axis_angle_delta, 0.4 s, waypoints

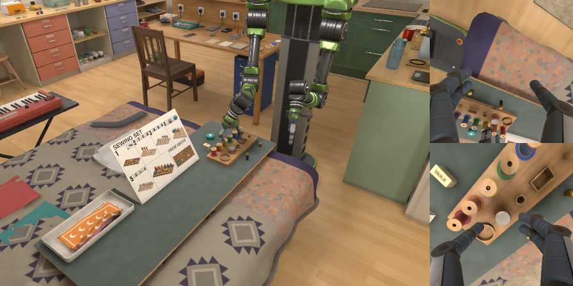R 616 -60 95, -4 3 -100, -76 65 5, 60, tips 0 -39 145, 12 37 146, -12 38 146. L 517 231 177, 1 0 -100, 94 34 1, 100, tips 0 59 146, 12 -58 146, -12 -58 146. Base. Camera 1828 671 1042, -68 -47 -56, -56 83 -1

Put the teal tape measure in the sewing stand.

right position: -5.9 -15.2 -1.0; rotation: 0.02 -0.07 -1.00 10.2; gripper: 6.4; thumb: 0.0 -0.2 0.0; index: 0.0 0.2 0.0; middle: 0.0 0.3 0.0
left position: 0.0 0.0 0.0; gripper: 10.0; thumb: 0.0 0.0 0.0; index: 0.0 0.0 0.1; middle: 0.0 0.0 0.1
base: 0.0 0.0 0.0
